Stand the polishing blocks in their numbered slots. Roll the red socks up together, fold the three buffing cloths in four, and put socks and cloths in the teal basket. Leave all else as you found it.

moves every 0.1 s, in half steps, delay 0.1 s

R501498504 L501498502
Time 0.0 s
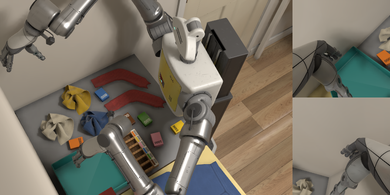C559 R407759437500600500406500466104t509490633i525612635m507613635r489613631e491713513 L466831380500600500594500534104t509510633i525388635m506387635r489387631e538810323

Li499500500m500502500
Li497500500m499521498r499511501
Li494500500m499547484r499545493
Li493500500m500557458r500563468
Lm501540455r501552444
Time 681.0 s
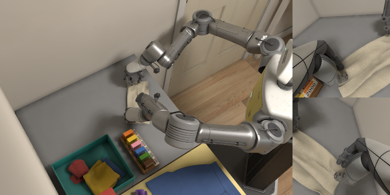C559 R507869495509600498401509486021t515532634i525568635m506569635r489569632e592826561 L508875447508597524599495490005t516465634i517434635m507453578r489456569e547763375

R497504499500500506500t500502501i500497501m500497501r500497500
R498504501498500507500t500501501m500497501
Rt500504499i500498499m500499499
R502500499501500502500t500501500i500499500m500499500
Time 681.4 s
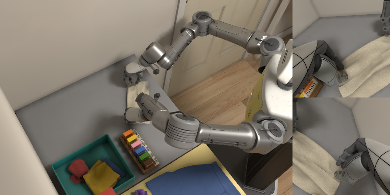C559 R506870494506600498401505486014t516536634i525564636m506566636r489565632e593828561 L508875447508597524599495490005t516465634i517434635m507453578r489456569e547763375

R502498499501500502500m500499500
Rt500499501
hold
hold
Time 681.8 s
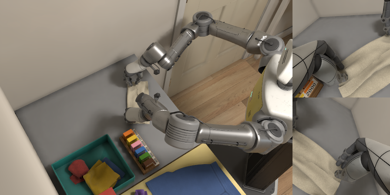C559 R506870495504600497401504486011t516537634i525563636m506564635r489564632e593829561 L508875447508597524599495490005t516465634i517434635m507453578r489456569e547763375

R506498500501502502500t500499500i500502500m500501500r499502500
R511498501499504503500r499501500
R511500501499506503500t499496500i500504500m500504500r500504500
R510500499501506502500t500499500i500501500m500501500r500501500
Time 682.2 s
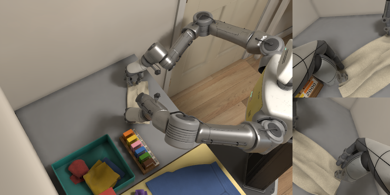C559 R507870495503600497401503488013t516536635i525565636m506565635r488566632e594829562 L508875447508597524599495490005t516465634i517434635m507453578r489456569e547763375

R509500497501506502500t500497500i500504500m500503500r500504500
R511498496501506502500t500499500i500501500m500501500r500501500
R509498497501506502500t499496500i500504500m500504500r500504500
R509498497501506502500t500499500i500501500m500501500r500500499
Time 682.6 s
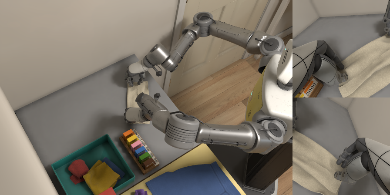C559 R509870494501600497400501493019t516533635i525568636m506568635r488569632e595830562 L508875447508597524599495490005t516465634i517434635m507453578r489456569e547763375

R509498497498506501500t499497500i500503500m500504500r500503500
R509498497498506501500t500499500i500501500m500501500r500501500e500498500
R511498496t499496500i500504500m500504500r500504500
R511498494501504502500t500499500i500501500m501500500r500501500
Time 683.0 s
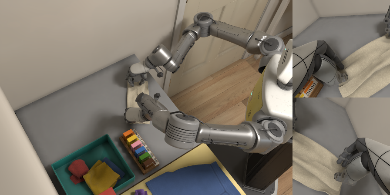C559 R510870494501600496400501497025t515530635i525571636m506571635r488572631e595831562 L508875447508597524599495490005t516465634i517434635m507453578r489456569e547763375

R509498497501506502500t499497500i500503500m500503500r500504500
R509498497501506502500t500499500i500501500m500501500r500501500
R509500497500506500500t499496500i500504500m500504500r500504500
R509500495500504500500t500499500i500500499m500501500r501500500
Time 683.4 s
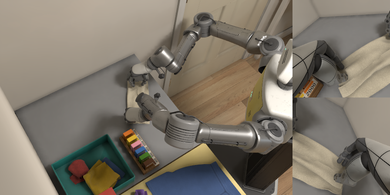C559 R512870493499600497400499500030t515528635i525574636m506574635r488575631e596831562 L508875447508597524599495490005t516465634i517434635m507453578r489456569e547763375

R507500496501504502500t500497500i500503500m500503500r500503500
R508500497t500500499i500501500m500501500r500501500
R509502497501504502500t499496499i500504500m500504500r500504500
R509502497501504502500t500499500i500501500m500501500r500501500
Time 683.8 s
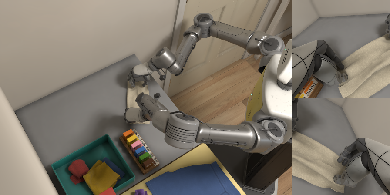C559 R513870492498600497400499503035t514526634i525576635m506577635r489577631e596832562 L508875447508597524599495490005t516465634i517434635m507453578r489456569e547763375

R508502497501504502500t499496500i500504500m500503500r500503500
R508500497501504502500t500498500i500502500
R509500497t499495500i500505500m500505500r500505500
R508502497500504500500t499493500i500507500m500507500r500507500
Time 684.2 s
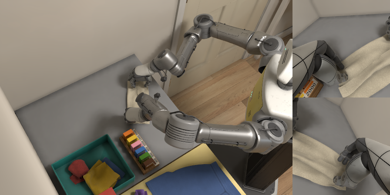C559 R515871492497600497400497506042t514522634i525580635m506580635r489581631e596834562 L508875447508597524599495490005t516465634i517434635m507453578r489456569e547763375

R506506498501504502500t499493500i500507500m500507500r500507500
R504508499499502504500
R504510499
R503510501501500504500
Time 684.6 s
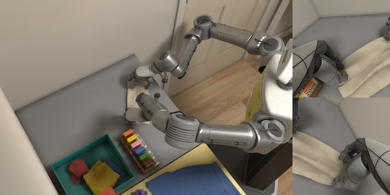C559 R515872491495600497400495508057t513515634i525587635m507588635r489588631e597835561 L508875447508597524599495490005t516465634i517434635m507453578r489456569e547763375

R502510499
R502508499
R502506499499500503500
hold
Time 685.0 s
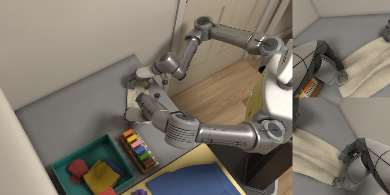C559 R515875491494600498400494508057t513514634i525588635m507588635r489588631e597837561 L508875447508597524599495490005t516465634i517434635m507453578r489456569e547763375

hold
R502500499501500502500
hold
hold
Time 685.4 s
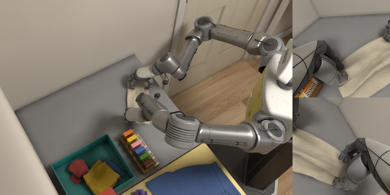C559 R515875491493600497401493508058t513514634i525588635m507588635r489588631e598838562 L508875447508597524599495490005t516465634i517434635m507453578r489456569e547763375

R500504500499500498500
R500504500499498496500t500498500i500501500m500501500r500501500
R498504501t500497500i500502500m500502500r500502500
R496504501i500501500m500501500r500501500
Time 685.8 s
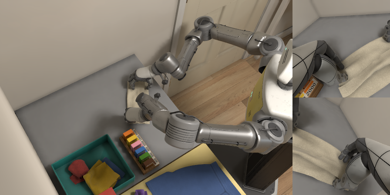C559 R515875491495600497400495507058t513514634i525588635m507588635r489589631e598838561 L508875447508597524599495490005t516465634i517434635m507453578r489456569e547763375

R496504501t499495500i500503500m500503500r500503500
R496504501t499497500i500501500m500501500r500501500
R496504501t499494500i500504500m500504500r500504500
R498502501t499497500i500501500m500501500r500501500
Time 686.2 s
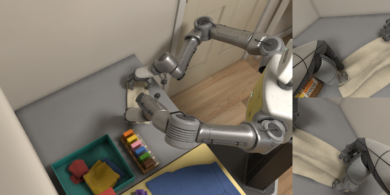C559 R514875491495600497400495507065t512510634i525590635m507591635r489591631e597837561 L508875447508597524599495490005t516465634i517434635m507453578r489456569e547763375

R498502501500500500500t499494500i500504500m500504500r500504500
R496504499t499496500i500502500m500502500r500502500
Rt499493500i500505500m500505500r500505500
R497502499t499496500i500502500m500502500r500502500
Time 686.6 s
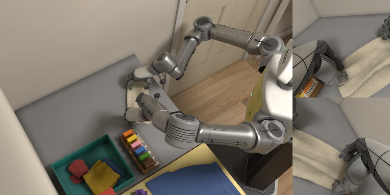C559 R513875491496600497400496507073t511505634i525594635m507594635r489595631e597837561 L508875447508597524599495490005t516465634i517435635m507453578r489456569e547763375

R497502499t499494500i500504500m500504500r500504500
R497502499m500502500
R498502501t499494500i500505500m500505500r500505500
R498502501i500504500
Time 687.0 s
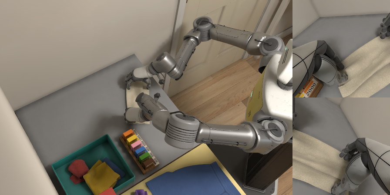C559 R512875491496600497400496507083t510500634i525598635m507598635r489599631e596837560 L508875447508597524599495490005t516465634i517435635m507453578r489456569e547763375

hold
hold
Rt500505501i500496500m500498500r500498500
R502502499t500514502i500492501m500496500r500494500
Rt501522501i499488501m500493500
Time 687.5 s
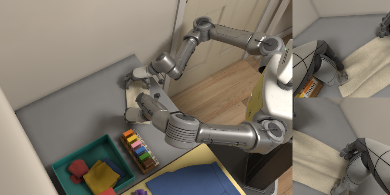C559 R512875491495600497400496507087t510497634i525599636m507600635r488601631e596837560 L508875447508597524599495490005t516465634i517435635m507453578r489456569e547763375

Rt500520501r500496500
Rt500511500i500496500r500497500
Rt499504499i500498499m500496500r500494500
Rt499499499i500500499m500497500r500494500
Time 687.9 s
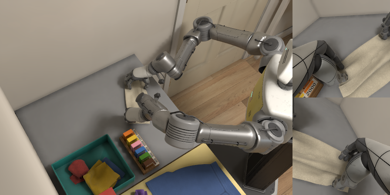C559 R512875491496600497400496507062t512513635i524589636m507594635r489595631e596837560 L508875447508597524599495490005t516465634i517434635m507453578r489456569e547763375

Rt499499499i500499500m500496500r500493500
Rt500501499i500498500m500496500r500493500
R502502499t499500500i500499500m500498500r500497500 L503500501r500501501
R504500499500502500500m500499500r500501500 L503500503499502496500m500500501e497508499
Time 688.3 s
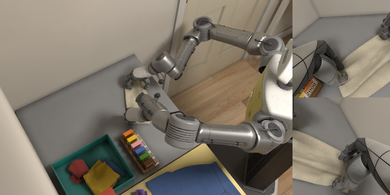C559 R512875491496600497400496507060t512512634i524587636m507589635r489586632e596837560 L508875447508597524599495490005t516465634i517435635m507453578r489456569e547763375

R504496499t499497500i501505500m500504500r500507500 L505500503t499503500i499497500m500500502r500500502e497510497
R503492497i501503500m500503500r500506500 L506500500t500501500i499498500
R502488499500500500500t499496500i500504500m500503500r500505500 Lt499504500i499494500r500500501
R498486501499498498500t500499500i500501500m500501500r500501500 L508500499t500501500i499496501
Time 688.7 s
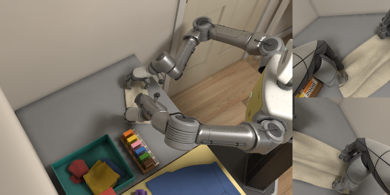C559 R512874491496600497400496508065t512510634i525591636m507592635r489592632e596837560 L508875448509597523599493489008t516467634i517433635m507453580r489456571e547763374

R497486503t500498500i500504500m500503500r500503500 L508500499499500496500t499504500i499493501
R494486502499498498500t500500499i500501500m500501500r500501500 L504498499499502490500t500501500i499495501e499504496
R494486502501498497500 L502500499498504488500t499504500i499492500e497512491
R492486503501498497500i500501500 L502500499500504487500t500501500i499495500
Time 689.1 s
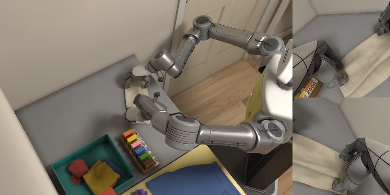C559 R511872491497600496400498507069t512509634i525593636m507594635r489594632e595835560 L509875447513596523599489488013t515470634i516429635m507453580r489457572e547763374

R494490502499498498500t500503500i500498500m500497500r500497500 L504498499501502489500t499503500i499492500e496516487
R495494504499498498500t500505501i500499500m500499500r500495500 L504498499499502492500t500501500
R495496504t501510500i500496500m500498500 L504498499500502494500t500504500i500491501
R495498504500498500500t500503500i500499500m500497500r500499500 L504500501500502494500t500502500i500493501
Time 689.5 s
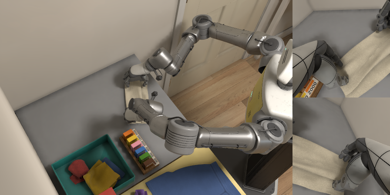C559 R509870492499600497400500505064t512512634i525592636m507592635r489590632e594833560 L510874447520596522598483486018t515472634i516424635m507453580r489457572e547765371

R494498502500496500500t500502500i500496500m500495500r500497500 L504500501t499504500i500492501
R495498504500496500500i500496500m500495500r500496500 L504500501499500496500t500502500
R495498504t500503500i500496500m500495500r500495500 L504500501499500496500t499504500i499492501
R495498504500498500500i500495500m500495500r500496500 L506500500t500502500i499494501
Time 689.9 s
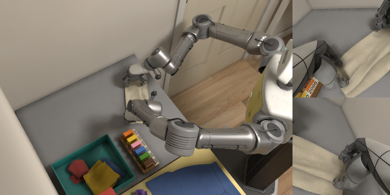C559 R508870493500600497400500503055t513516634i525588636m507587635r489586632e594832559 L510874447523595521597480486023t514476634i517420635m507453580r489457572e547765370

R494498502500496500500t501504500i500495500m500495500r500495500 L506502498t499504500i499492500
R496498501t501504500i500495500m500496500 L506502498500500500500t500501500i500495500
R494498502501496502500i500494500m500495500r500496500e498494501 L506502498t500503500i500492500
R494498502t501504500r500497500e498492501 L506502498501500502500t500501500i500494500
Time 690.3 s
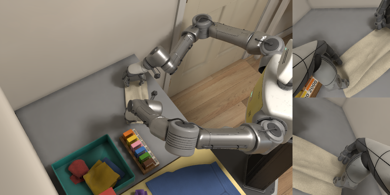C559 R507870493500600497400500501045t514521634i525582636m507581635r489581632e593832560 L511874447523595521597480486028t514479634i516417635m507453580r489457572e547765370

R495498504500498500500i500495500m500496500r500496500 L506502500t499504500i499492500
R495498504500498500500t501504500m500497500r500496500 L506502500501498502500t500502500i499494500
R495498504500496500500t501504500i500495500m500496500r500495500 L506502500499498504500t499504500i499493500
R494496502m500496500 L506502500t500502500
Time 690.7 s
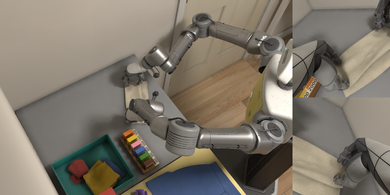C559 R505870494499600497400499499035t514525634i525576636m507576635r489576632e593830560 L512874447521595522597482486033t513482634i516413635m507453580r489457572e547764370

R494498502500498500500t501504500i500495500m500495500r500496500 L508502499499498504500t499503500i499493500
R496498501498498501500r500497500 L508504499499498504500
R496500501498496501500t501504501i500496500m500496500r500496500 L508504499500498506500t499503500i499494500
R496498501m500497500r500497500 L508504499500498506500t499503500i499495499
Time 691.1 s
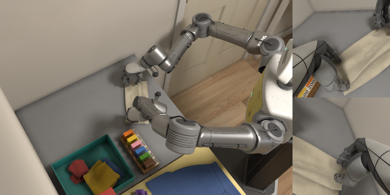C559 R504870494500600496400499497026t515529634i525570636m507571635r489571632e593830560 L513874447517596522598486487038t513485634i516409635m507453580r489457572e547763371

R494500502500498500500t501504500i500496500m500496500r500495500 L510506499501498508500t500503500i500495499
R496500501502498499500t500504499i500497499m500499499r500495500 L508506499501498510500t499503500e498504511
R496500499t501509497i500494498m500497499r500495500 L511506501499496511500e496506512
R496498499500498500500t500502500i500498500m500498500r500498500 L511504501500496513500e494512508
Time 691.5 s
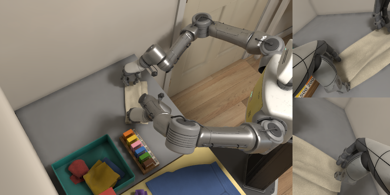C559 R503870494500600497400500495017t516534634i525566635m506567635r489565632e593830559 L514875447510597524599492488044t512489634i516405635m507453580r489457572e547763371

R496498501t500502501i500498501m500496501r500499500 L507504502501498510500i500500501
Li500502501
Rt500504499i500497499m500498499 Li500503501
Rt500501500i500500499m500500499 Lt500496500i501508501m500500499r500500499
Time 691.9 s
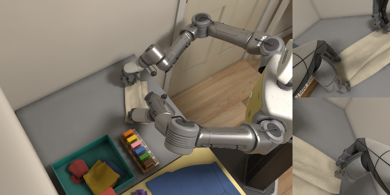C559 R502870495500600496400500494010t516537634i525563636m506563636r489564632e592830559 L514875447504597524599498490045t512490634i516404635m507453580r489457572e547765371

Ri500501500 Lt500488499i501516500m500500496r500500497
Rm500500501 Lt501481498i502522498r500500497
Lt501484498i501519498m500500496r500500497
Lt500489498i500512498m500500497r500500497
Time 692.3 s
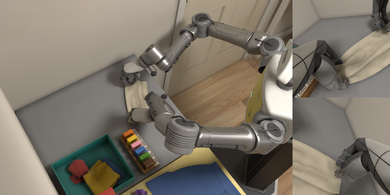C559 R502870495500600496400500494010t516538634i525563635m506563635r489564632e592830559 L514875447504597524599498490021t514475633i518423635m507453577r489457569e547765371

Lt499496500i499504500m500500497r500500497
Lt499500501i499500501m500500497r500500497
Lt499501501m500500497r500499497
Rm500501500 L502498499
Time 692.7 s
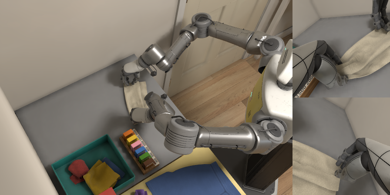C559 R502870495500600496400500494010t516538634i525563635m506563636r489564632e592830559 L514876447505597524599498490012t515470633i517429634m507453573r489457565e547765372

R500500500500498500500 L504496499498498501500t498506501i499493501m500500501r500500501
R500502500 L506494500t499503501i499496501m500499504r500501505
L506494500501498502500t499507500i499493500m500500507r500501506
L504494499t500502500i500498500m500500507r500500506
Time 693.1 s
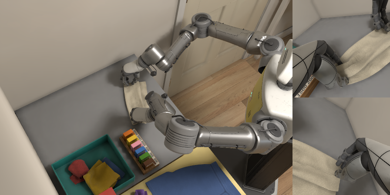C559 R502871495500600496400500493010t516537634i525563635m506564636r489564632e592830559 L515875447504597523600498491020t514474634i516424635m507453574r489457567e547764372

L502492499t499504500i500496500m500501504
L502488499499500503500t500501500i500499500m499500502
L502486499t499504500i500496500
L503488501t500501500i500499500
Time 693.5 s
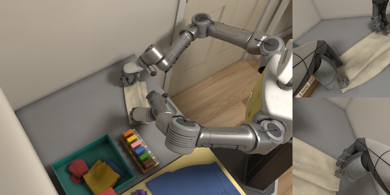C559 R502871495500600496400500493010t516537634i525563635m506564636r489564632e592830559 L515873447503597524600499491025t514478634i516421635m507453580r489456572e547764371

L503488501t499504500i500496500
L502488499501500502500t499507500i500494500
L502486499t499510500i500490500
L502484499t498511500i500489500
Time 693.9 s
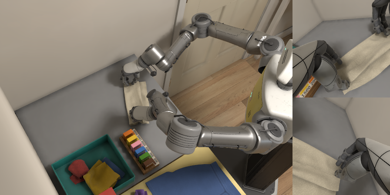C559 R502871495500600496400500493010t516537634i525563635m506564636r489564632e592830559 L515871447502597524600500491034t513484634i516414635m506453580r489456572e548762371

L502482499t499509500i500491500
R500498500i500501500r500501500 L502482499
R500502500 L502482499
R500508500t500499500i500501500m500501500r500501500 L502484499i500501500
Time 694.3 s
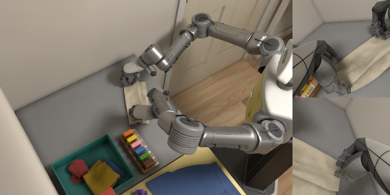C559 R501871495500600496400500493010t516537634i525564635m506564636r489564632e592830559 L515868447502597524600500491050t511494634i516404635m506453580r489456572e549760370

R500510500501500497500 L500488500t500495500i500506500m500500499r500500499
R500508500501500496500t500498500i500501500m500502500r500501500 Lt500500499i500502500m501500500r500500499
R500508500501500496500 L498496501t501498500i500502500r500501500
R500508500501500496500i500501500r500502500 L498496501t500498500i500504500r500500501
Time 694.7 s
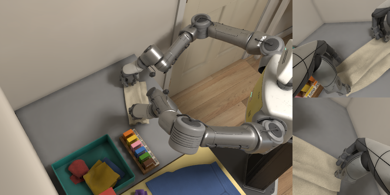C559 R501873495502600497400502493013t516536634i525565635m507565636r489565632e592830558 L514866447502597524600500491046t512493634i516407635m507453580r489456571e550759369

R502508499t500498500i500502500m500502500r500502500 L498496501t500490500i500511500m500500498r500500498
R503506501499500498500m500501500 L498498501t501498500i500502500m499500500r500499500
R503504501499500498500t500498500i500502500m500502500r500502500 L498498501t501497500i500499500
R503500501 L498496501t500497500i500505500
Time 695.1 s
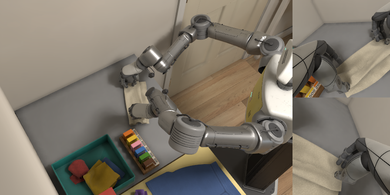C559 R501875495504600497400504493017t516534634i525567635m507567635r489567632e591831557 L514866447502597524600500491038t512487634i516413636m507453579r489456571e550758369

R504500501t500498500i500502500m500503500r500502500 L498496501t500489499i501514498m500500497r500500497
R506500500m500503500 L498496501t500500501i500501500m500500501r500501500
Rm500503500 Lt500501500i500497500m500500501
Li499493501
